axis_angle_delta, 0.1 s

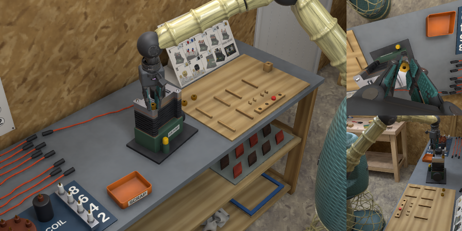R 782 116 241, 1 -1 -100, 72 69 0, 22. Camera 92 1217 1197, 38 -69 -62, -88 -48 -1

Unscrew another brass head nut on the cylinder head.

position: 0.0 0.1 0.0; rotation: 0.01 0.02 1.00 29.0; gripper: 0.0
